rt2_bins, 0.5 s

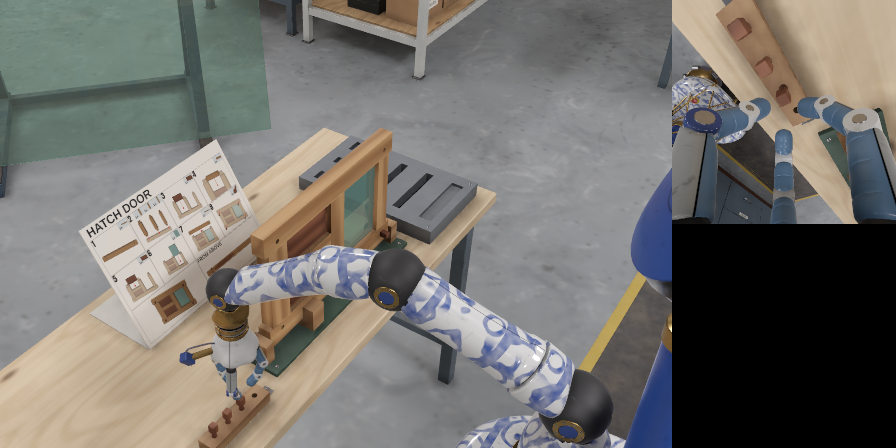R 651 120 58, 0 0 -100, 47 -88 0, 30, tips 0 -23 146, 20 11 147, -20 11 147. Base. Camera -73 875 1286, 43 -65 -63, -84 -55 0

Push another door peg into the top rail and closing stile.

0 128 128 101 129 127 128 212 128 130 128 126 127 128 131 126 128 128 128 128
